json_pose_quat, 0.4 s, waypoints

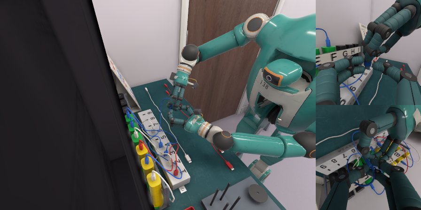R 525 -190 185, 59 31 -74, 19 84 50, 0, tips 0 -5 144, 12 12 146, -12 0 143. L 525 -181 165, 34 -94 7, -94 -34 1, 15, tips 0 17 130, 12 -16 131, -12 -15 130. Base. Camera 808 253 633, -34 -68 -65, -88 47 -4
{"right": {"position": [0.525, -0.190, 0.185], "rotation": [0.282, 0.169, 0.918, 0.223], "gripper": 0.000, "thumb": [0.000, -0.005, 0.144], "index": [0.012, 0.012, 0.146], "middle": [-0.012, 0.000, 0.143]}, "left": {"position": [0.525, -0.181, 0.165], "rotation": [0.424, 0.562, -0.390, 0.594], "gripper": 0.015, "thumb": [0.000, 0.017, 0.130], "index": [0.012, -0.016, 0.131], "middle": [-0.012, -0.015, 0.130]}, "base": [0.000, 0.000, 0.000]}

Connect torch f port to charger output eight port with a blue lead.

{"right": {"position": [0.537, -0.207, 0.183], "rotation": [0.288, 0.194, 0.913, 0.213], "thumb": [0.000, 0.014, 0.133], "index": [0.012, -0.006, 0.138], "middle": [-0.012, -0.009, 0.139]}, "left": {"position": [0.507, -0.132, 0.162], "rotation": [0.416, 0.572, -0.405, 0.579], "gripper": 0.025, "thumb": [0.000, 0.022, 0.130], "index": [0.012, -0.021, 0.131], "middle": [-0.012, -0.020, 0.130]}}
